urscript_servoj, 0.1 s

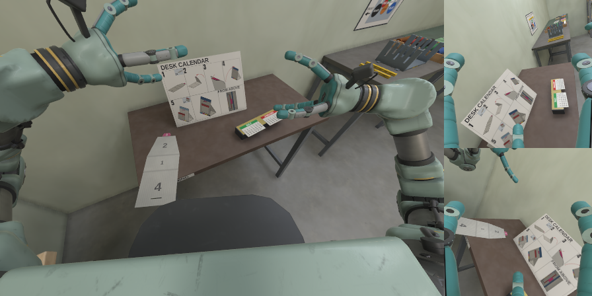R joints 26 54 2 126 -81 66 -134, 418 -182 368, 32 94 -9, 95 -32 -2, 142, tips 0 -82 147, 71 41 147, -71 41 147. L joints 63 49 -27 142 -143 72 -62, 467 107 460, 71 -70 -7, -69 -72 13, 142, tips 0 82 147, 71 -41 147, -71 -41 147. Torso joints 378. Base. Camera 98 -7 585, 60 -4 -80, -7 -100 0
servoj([0.4579, 0.9447, 0.0289, 2.2072, -1.4095, 1.1448, -2.3398]) # right
rq_move(0) # right
set_thumb([0.000, -0.082, 0.147]) # right
set_index([0.071, 0.041, 0.147]) # right
set_middle([-0.071, 0.041, 0.147]) # right
servoj([1.1057, 0.8548, -0.4727, 2.4818, -2.4927, 1.2617, -1.0766]) # left
rq_move(0) # left
set_thumb([0.000, 0.082, 0.147]) # left
set_index([0.071, -0.041, 0.147]) # left
set_middle([-0.071, -0.041, 0.147]) # left
set_torso([0.378])
set_base([0.000, 0.000, 0.0000])

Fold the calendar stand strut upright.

servoj([0.4571, 0.9441, 0.0291, 2.2033, -1.4079, 1.1462, -2.3439]) # right
servoj([1.1069, 0.8525, -0.4758, 2.4798, -2.4947, 1.2628, -1.0777]) # left
set_base([0.000, 0.023, -0.1095])
